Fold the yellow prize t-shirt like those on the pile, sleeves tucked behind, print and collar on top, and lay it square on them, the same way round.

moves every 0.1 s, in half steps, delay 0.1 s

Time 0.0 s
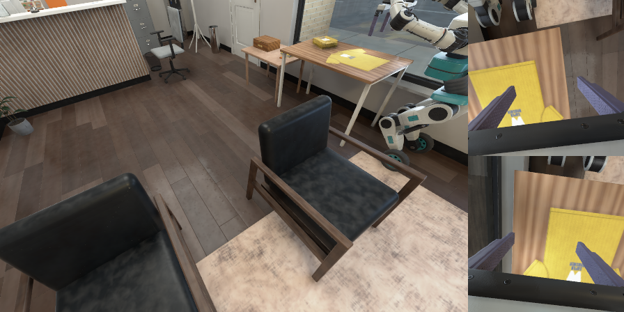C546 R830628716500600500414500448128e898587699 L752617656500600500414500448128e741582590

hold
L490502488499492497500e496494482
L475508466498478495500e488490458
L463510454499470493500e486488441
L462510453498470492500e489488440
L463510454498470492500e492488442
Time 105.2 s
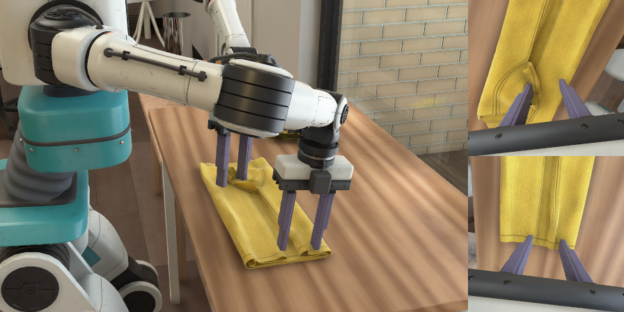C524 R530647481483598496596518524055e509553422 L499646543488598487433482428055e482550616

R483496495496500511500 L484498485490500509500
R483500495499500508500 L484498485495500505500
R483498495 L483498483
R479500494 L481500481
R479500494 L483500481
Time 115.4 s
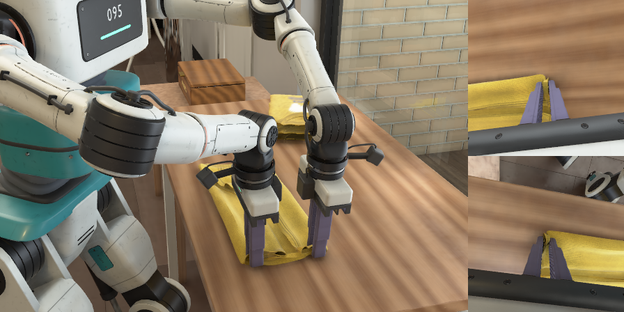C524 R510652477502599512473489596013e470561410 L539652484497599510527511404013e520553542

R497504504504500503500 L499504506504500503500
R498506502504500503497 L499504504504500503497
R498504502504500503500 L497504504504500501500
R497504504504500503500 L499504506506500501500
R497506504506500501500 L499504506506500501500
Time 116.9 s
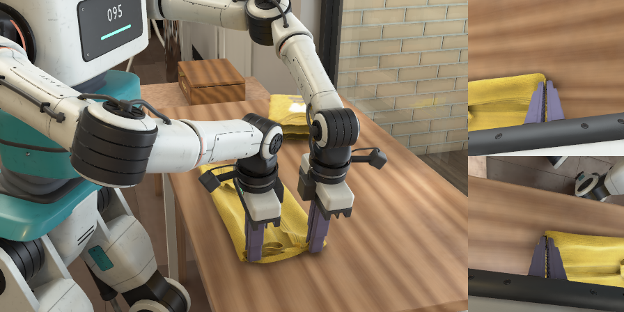C524 R510649479498598520474480594004e468562407 L539649487495598519526520406005e519553539

R499460506498500498500 L499460508496500499500
R498458510496500497500 L496456510
R496456513496502497500 L496454513496500499500
R495452517496500497500 L495454517496500499500
R494452521496500497500 L494452521496500499500
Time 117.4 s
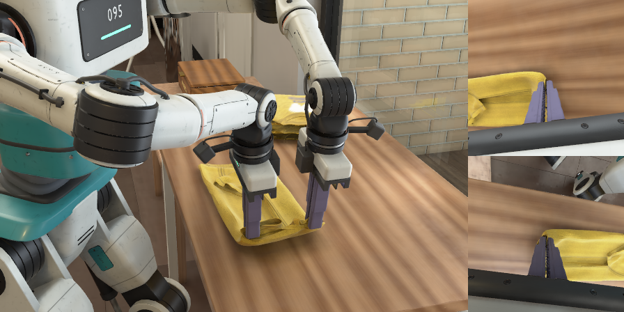C524 R509637482501598517474484595004e469555408 L538637490496599515526516405005e522544547

R493452527496500497500 L493452527496500499500
R490452533496500497500 L491452531496500499500
R490452537494500499500 L490452535496500499500
R487456540494500499500e521464532 L489454541496500499500
R488458545496500497500 L488458547496500499500
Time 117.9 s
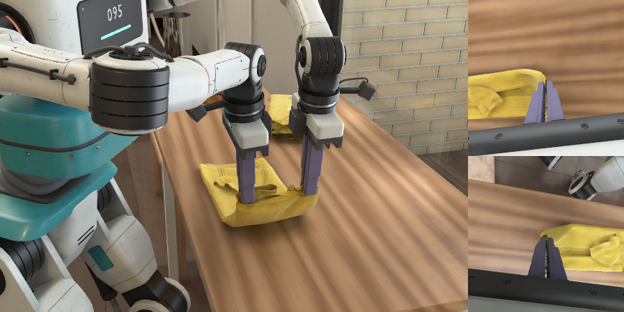C524 R507626490503599513474488596004e473549412 L536625498497599511527511404005e523535558

R488460547496500497500 L486460548496500499500
R485464550496500497500 L485464550496500501500e492468561
R485468554496500497500 L487468553496500501500e489472563
R484470556496500499500 L485472554496500499500
R485474554494500499500 L484476556
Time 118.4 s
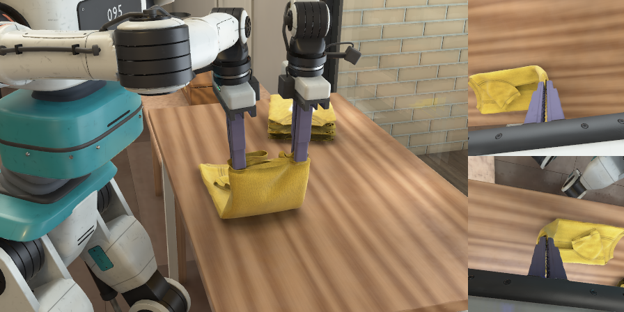C524 R502614505506599509473493596004e480540427 L531615513499600506527506404005e521526580

R484480556496500497500 L484480556498500500500
R484484556496500497500 L484484556496500499500
R487488555496500497500 L485488554496500499500
R487492553496500499500 L487492553
R488496547496500499500 L488496549498500500500
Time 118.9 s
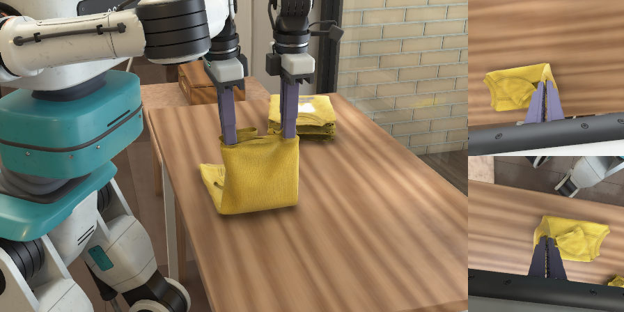C524 R498610520508600505473497596004e484536443 L527610528500600502527502404005e515525598

R486498544 L488498545496500499500
R487500542498500498500 L489500541
R490500535496500497500 L490502535498500500500
R495502519 L494502521
hold
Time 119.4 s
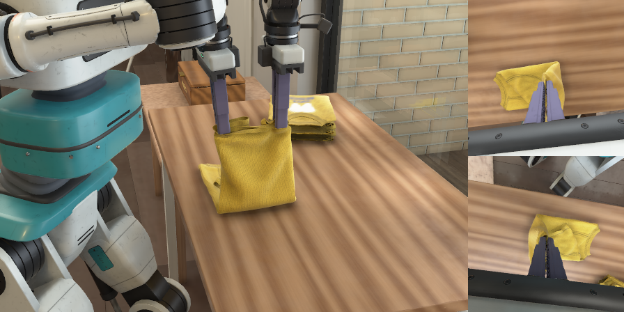C524 R495610530509600502474501596004e484535454 L524610538501600499527499404005e510527610

R500500500
hold
hold
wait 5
B500500502
R500500498 L500500498 B500500503
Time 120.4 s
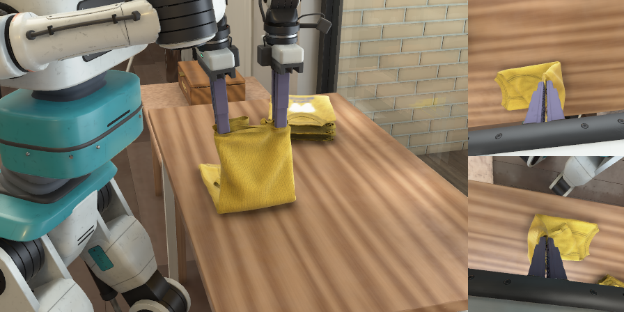C524 R495610530509600502473500596004e485535454 L524610538501600500527499404005e510527610

B500500504
R501500496500502500500 L501500494 B500500504
R501500494 L501500492500502500500 B500500506
R501500494 L501500492 B500500507
R501500494500502500500 L501500492500502500500 B500500508
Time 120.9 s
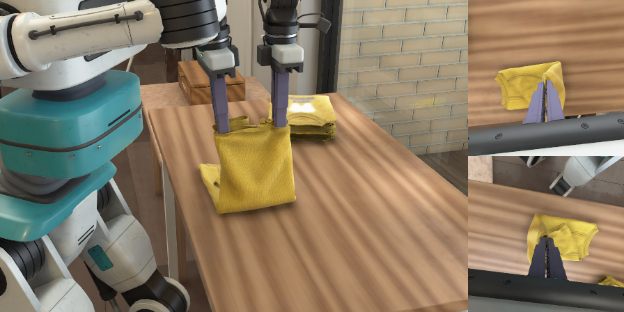C524 R495610530509600502472500596004e486535454 L524610539500600500528500404005e508527611

R501500492498504500500 L502500490500504500500 B500500509
R504500490 L502500488 B500500510
R504500490500504500500 L502500486500504500500 B500500511
R502500488 L505500485500504500500 B500500512
R500500488500504500500 L505500485500504500500 B500500513
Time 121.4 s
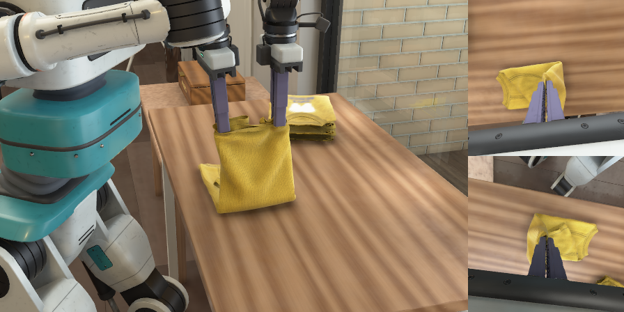C524 R495610531509600502472500596004e488535455 L524610539500600500528500404005e507526611

R502500488500506502500 L503500482500504500500 B500500514
R502500486500506502500 L503498480498506500500 B500500515
R503500484500506500500 L504498478498506500500 B500500516
R503500484498506500500 L504500478500506500500 B500500517
R503500482498506500500 L504502476500506500500e513492472 B500500518
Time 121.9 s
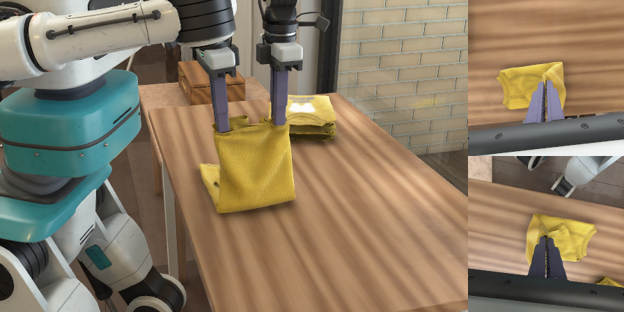C524 R495610532508600502471500596004e492535456 L524610540500600499529499404005e504526612

R503500480500506500500 L506500475500506500500 B500500519
R503500480500506500500 L506500475500506500500 B500500519
R504500478500508500500 L507500473500508500500 B500500519
R504500478500508500500 L507500471500508500500 B500500520
R506500479500508500500 L505500470500508500500 B500500521
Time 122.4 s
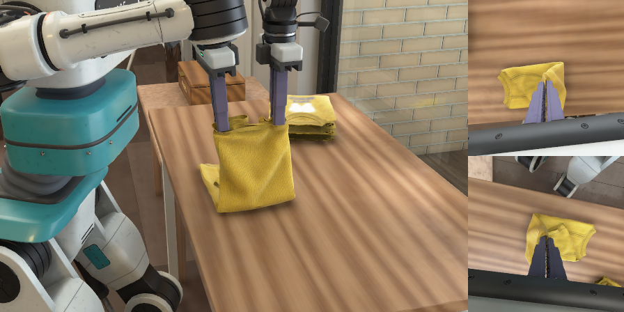C524 R495610532508600502471500596004e495534456 L524610541500600500529500404005e502525611

R504500478498508500500 L505500470498508500500 B500500522
R504500476498508500500 L507500469498508500500 B500500523
R504500476500508500500 L508500467500508500500 B500500523
R504500474500508500500 L508500465500508500500 B500500523
R506500475500510500500 L508498465500510498500 B500500523
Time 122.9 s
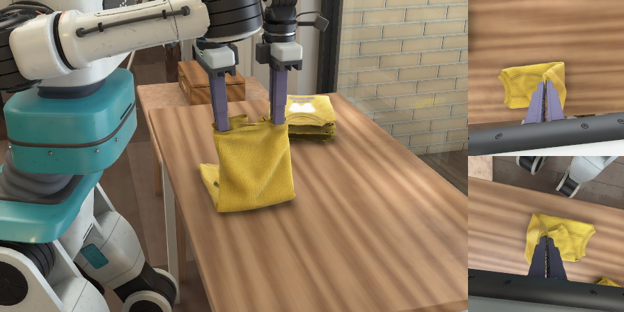C524 R495610533509600502470500595004e500534457 L524610542500600500530500405005e498525610

R506500475498510500500 L508500467500510498500 B500500524
R504500474498508500500 L506500465498510500500 B500500524
R504500474500508500500 L508500465498510500500 B500500524
R504500474500510500500 L508500465500510500500 B500500525
R505500472500510500500 L508500463500508500500 B500500525
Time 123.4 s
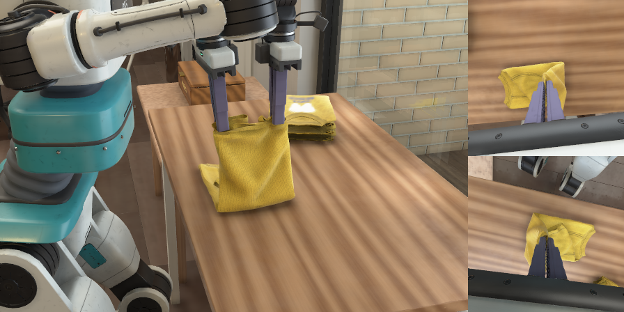C524 R495610533509600502470500595004e507533459 L524610542500600499530499405005e493525609

R505500472498510500500 L508500463500508500500 B500500525
R507500473498510500500 L508500463500510500500e514496464 B500500525
R505500472500510500500 L508500463500510500500 B500500525
R505500472500510500500 L508500463498510498500 B500500524
R505500472500510502500 L506500463498510500500 B500500524
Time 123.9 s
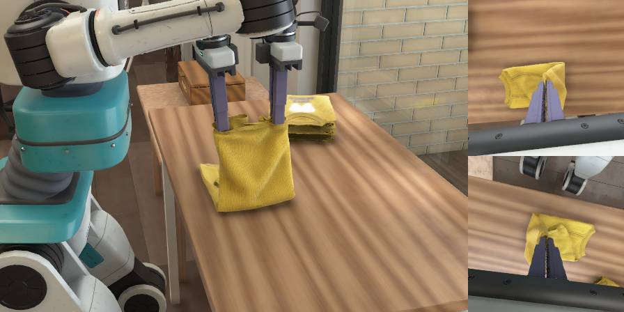C524 R495610533509600502470500595004e512533461 L524610542500600500531500405005e489525607

R505500472498510502500 L508498463500510500500 B500500524
R505500472498510500500 L508500463500510500500 B500500524
R507500473500510500500 L508500463500510500500 B500500524
R507500473500508500500 L508500465500510500500 B500500524
R504500474500508500500 L508500465500510498500 B500500523
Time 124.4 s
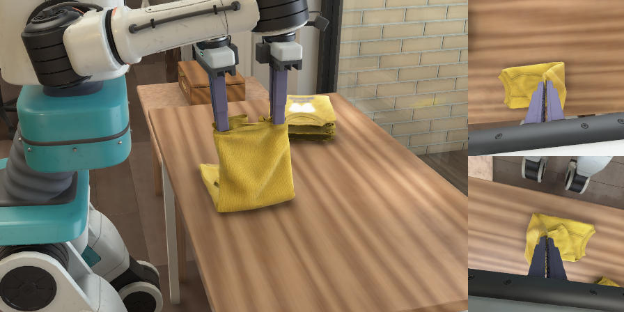C524 R495610533508600502470500595004e518533463 L524610542500600500530500405005e484527604

R504500474500510500500 L506500465500508498500 B500500522
R504500474498510500500e500494476 L508500465498508500500 B500500522
R504500474498508500500e497488479 L508500465498510500500 B500500522
R504500476500508500500e498494475 L506500466500510500500 B500500521
R504500476500508500500 L505500468500508500500 B500500520
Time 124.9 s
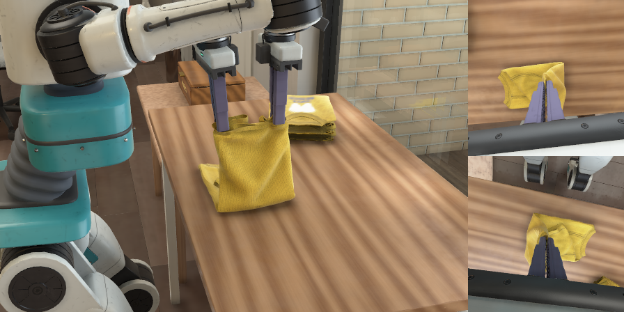C524 R495610533509600502470501595004e521532464 L524610542500600499530499405005e481528602

R504500476500508500500 L508500467500508500500 B500500519
R504500476498510500500 L507500469500508500500 B500500519
R504500478498508500500 L507500471500508500500 B500500518
R503500480500508500500 L507500473500508498500 B500500517
R503500480500506500500 L507500473500506498500 B500500516
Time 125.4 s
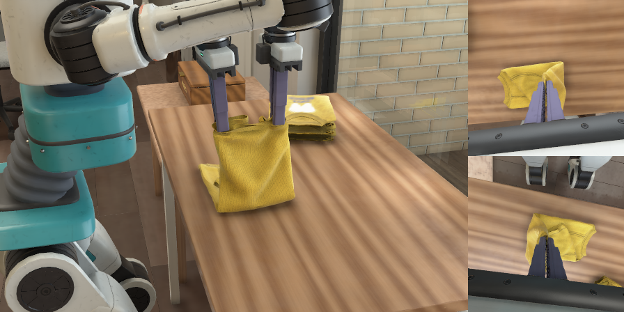C524 R495610532509600502471501596004e526532466 L524610541500600500529500404005e477530598

R505500481500506500500 L506500475500506500500 B500500516
R503500480500506500500 L504500476500506500500 B500500515
R503500482498506500500 L504500476500506500500 B500500514
R503500484498506500500 L504500476500506500500 B500500513
R503500484500506500500 L504500478498506500500 B500500512
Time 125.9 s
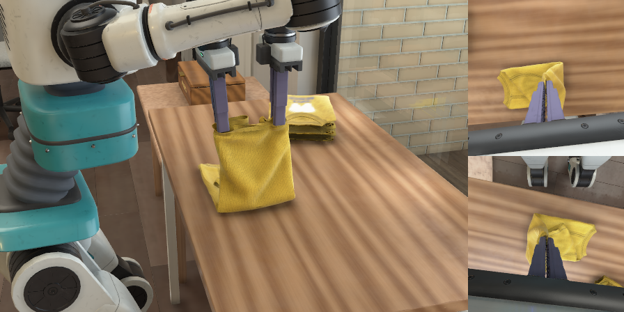C524 R495610532509600502471501596004e529532468 L524610540500600500529500404005e474531596

R503500484500506500500 L505500481498506500500 B500500510
R502500486500506500500 L505500481500504500500 B500500509
R502500488 L503500482500504500500 B500500509
R502500490500504500500 L502500486500504498500 B500500508
R501500492 L504500489500504498500 B500500506
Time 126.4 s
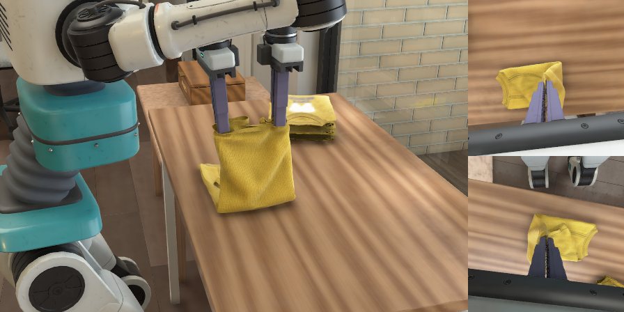C524 R495610531509600502472500596004e531532467 L524610539500600499528499404005e473531594

R501500492498502500500 L504500489 B500500505
R503500492500502500500 L502500490500502500500 B500500504
R501500494500502500500 L501500492 B500500503
R501500494500502500500 L501500492500502500500 B500500502
L501500494
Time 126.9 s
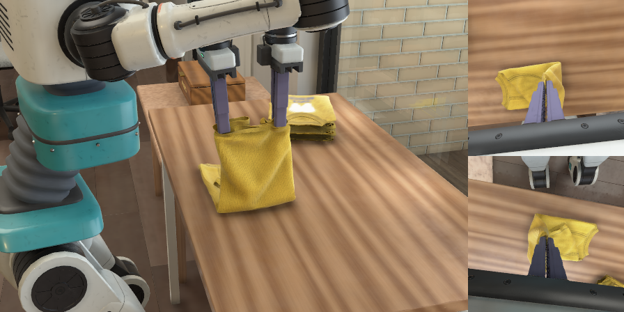C524 R495610530509600502473500596004e531532467 L524610538501600500528499404005e472532592

R500500498500502500500 L501500496500502500500
R500500498
L500500498
R500500498
hold
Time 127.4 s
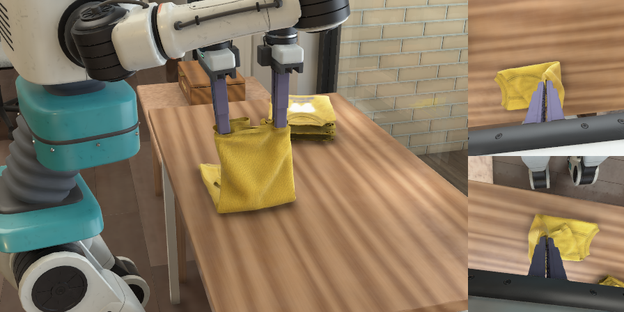C524 R496610530509600502474500596004e531532466 L524610537500600500526499404005e473532591

hold
hold
R496486513498500500500 L498486514498500500500
R491474527496500499500 L493474529496500499500
R490478537494500499500 L492478537494500499500
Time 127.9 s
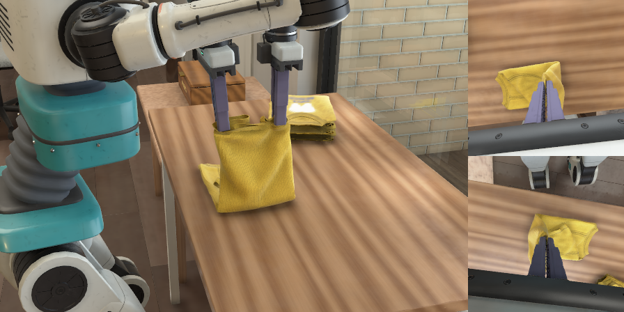C524 R495608532509600501474501596004e531530470 L524608540501600498526498404005e471530595

R490492537492500499500 L490492537494500499500
R490502537494500499500 L490502537494500499500
R489508539494500497500 L489508539494500499500
R489514541492500497500 L489514541492500499500
R489520541492500497500 L489520541492500499500
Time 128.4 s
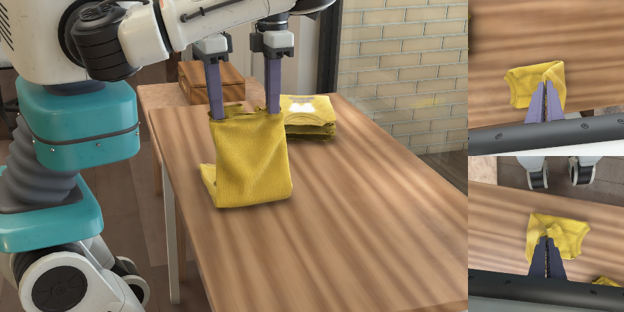C524 R492608543511599494474509596004e528530487 L521608551502600492526492404005e466531609

R489524541492500499500 L489524541492500499500
R489526539492498499500 L489526539492500499500
R490530537492498497500 L489530539492500499500
R490534537492500497500 L489534539490500498500
R490538535492500497500 L490536535490500498500
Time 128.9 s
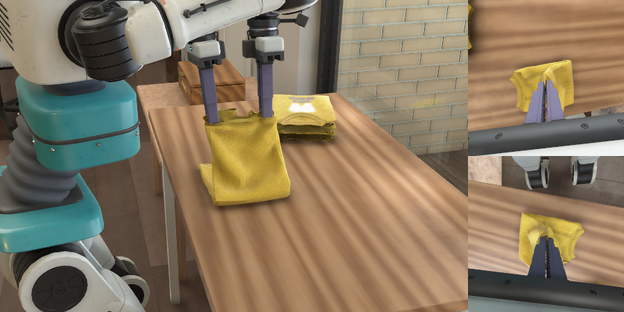C524 R489616554513598485474517595004e523534504 L518616562504599484526483405005e459536622

R490538533492500497500 L491540531492500497500
R493540529492500499500 L491542529492500497500
R493542527492500499500 L493542527490498498500
R494544523492500497500 L494542523490500498500
R495542519494500497500 L494542521492500497500
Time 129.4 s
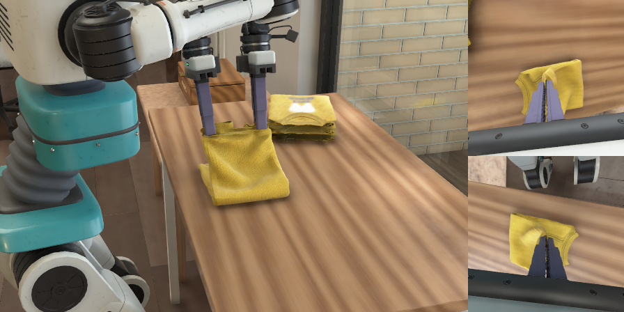C524 R487627562515596477474526593004e516542517 L516627569506597475526474407005e453545630

R495542515494500497500 L495542517492500497500
R495542515492500499500 L498542514492500497500
R496540513492500499500 L498542512492500497500
R496538510494500497500 L498538510492500499500
R499536506494498497500 L499536508494500499500
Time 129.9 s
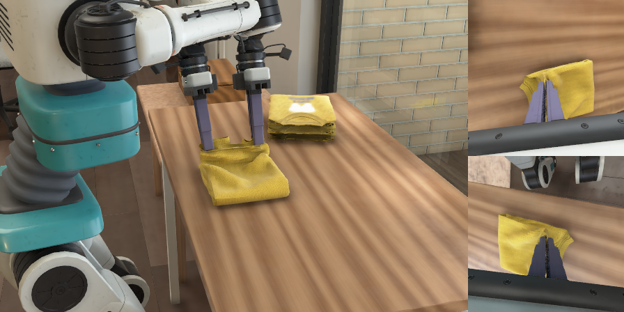C524 R486639565517594471475533591004e510550524 L515639573509594468525467409005e449553634

R499534504494500499500 L499534506494500497500
R499530504494500499500 L499532504494500497500
R499526504496500497500 L500526502494498499500
R500516502498500498500 L498516500
L500504500
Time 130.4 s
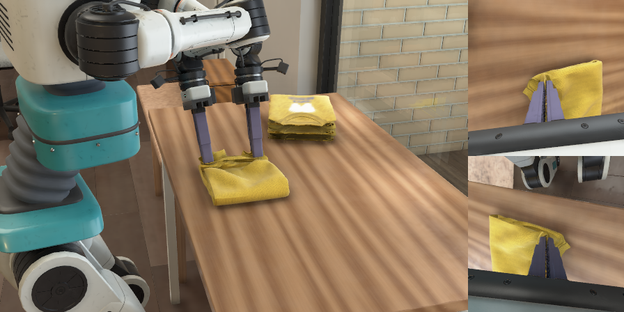C524 R485646566518592467475537590004e506554528 L514646574510593464525462411005e447558635

hold
hold
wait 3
R500500502506500503514 L499500504508502501512
R499500506513500504520 L499500508515502505519
R499498508517500505500 L499498508517500505500
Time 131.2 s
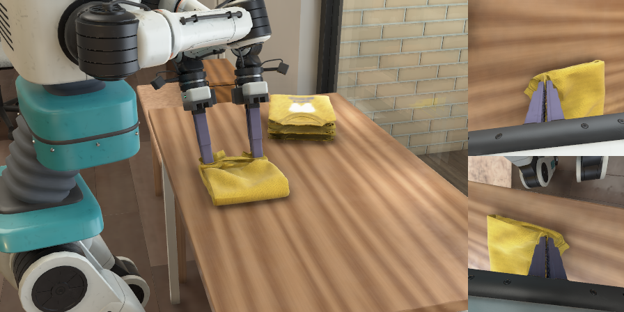C524 R485646567517594471475532591010e508554526 L514646575508595469525468409005e449557634

R496498510517500505521 L499498508517500505526e523472482
R496498510517500505500 L497498508517500505500
R499500508517500505506 L497498508517500505506
R499500508517500505500 L497500508517500505500
R496500510517500505507 L498500510519500505507
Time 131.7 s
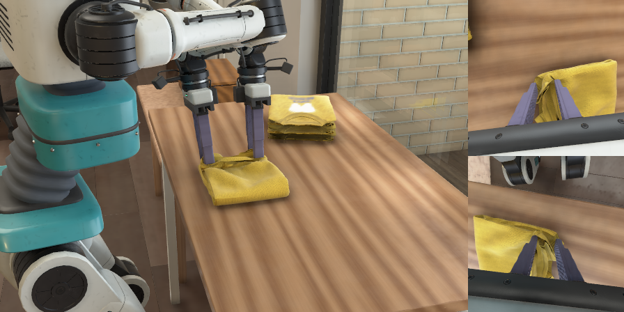C524 R485646569513598486474517595037e513552521 L513646577504598483526483405037e454552630

R497500508517500505500 L498500510519500505500
R499500508517500505500 L497500508517500505500
R498500510517500505500 L497500508517500505500
R498500510517500505500 L499500508516500503500
L499500504510500502500
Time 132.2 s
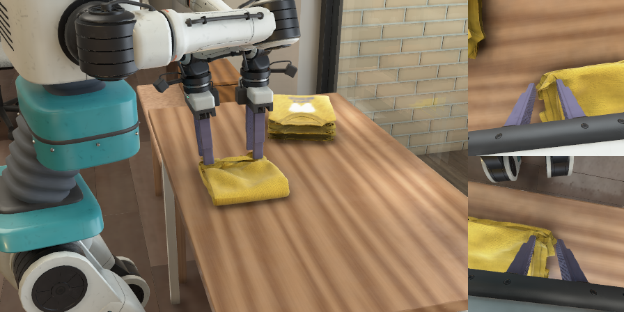C524 R484646572509600503473500596044e519552514 L513646579500600500526500404044e459548623

L500500502
R498500500500500500500
hold
hold
R500486502 L500488502
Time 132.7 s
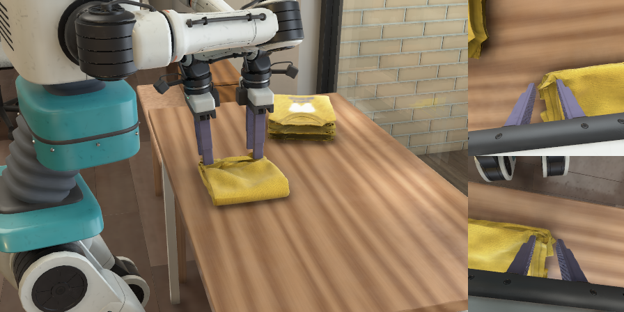C524 R484646572508600506473497596044e520552512 L513646580499600503527503404044e461548622

R499474504 L499474504
R499470504 L499468504
R499470504 L497470504
R499470504 L497470504
R500470502 L499472504
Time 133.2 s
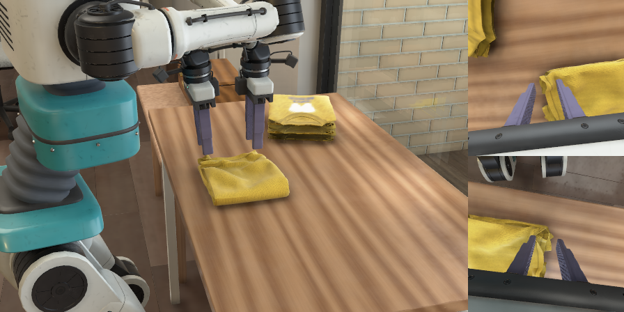C524 R484639573508600506473497596044e520548511 L512639581499600503527503404044e459544623

R503474496500502502500 L499480504500492500500
R508476489500504502500 L498488502502486502500
R514478478500504502500 L496492499502484502500
R520480469498504502500 L494494499500484500503
R527480460498504502500 L487494502500484500500
